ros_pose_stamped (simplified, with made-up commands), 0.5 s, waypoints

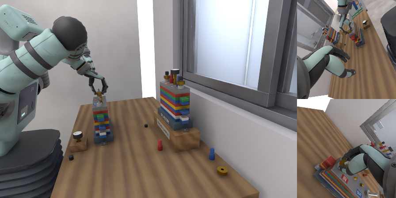R 420 71 978, 0 1 -100, 100 9 0, 19, tips 15 23 104, 20 54 105, 5 56 105. L 371 340 1041, 0 0 -100, -50 87 0, 34, tips 13 -16 104, 20 -62 105, 5 -63 105. Base. Camera 450 -800 1180, 23 93 -28, 97 -25 -5
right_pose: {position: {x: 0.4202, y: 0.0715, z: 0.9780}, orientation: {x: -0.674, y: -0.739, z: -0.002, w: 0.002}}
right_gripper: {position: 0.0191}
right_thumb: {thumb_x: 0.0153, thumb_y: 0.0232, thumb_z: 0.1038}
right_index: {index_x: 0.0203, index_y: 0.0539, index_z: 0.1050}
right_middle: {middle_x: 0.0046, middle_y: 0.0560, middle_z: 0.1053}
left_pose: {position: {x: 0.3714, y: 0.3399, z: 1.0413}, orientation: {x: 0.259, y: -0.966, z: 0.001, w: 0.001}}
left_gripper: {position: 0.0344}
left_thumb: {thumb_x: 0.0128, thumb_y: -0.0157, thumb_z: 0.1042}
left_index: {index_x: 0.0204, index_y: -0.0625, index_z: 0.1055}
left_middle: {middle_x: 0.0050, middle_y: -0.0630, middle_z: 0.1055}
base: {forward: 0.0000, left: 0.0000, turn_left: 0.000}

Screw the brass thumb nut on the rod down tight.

right_pose: {position: {x: 0.4210, y: 0.0699, z: 0.9774}, orientation: {x: -0.781, y: -0.625, z: -0.002, w: 0.001}}
right_gripper: {position: 0.0035}
right_thumb: {thumb_x: 0.0203, thumb_y: 0.0502, thumb_z: 0.0928}
right_index: {index_x: 0.0173, index_y: 0.0389, index_z: 0.0990}
right_middle: {middle_x: 0.0046, middle_y: 0.0400, middle_z: 0.0983}
left_pose: {position: {x: 0.3713, y: 0.3399, z: 1.0413}, orientation: {x: 0.259, y: -0.966, z: 0.001, w: 0.001}}
left_gripper: {position: 0.0345}
left_thumb: {thumb_x: 0.0130, thumb_y: -0.0158, thumb_z: 0.1042}
left_middle: {middle_x: 0.0049, middle_y: -0.0631, middle_z: 0.1054}
base: {forward: -0.0002, left: 0.0000, turn_left: 0.000}
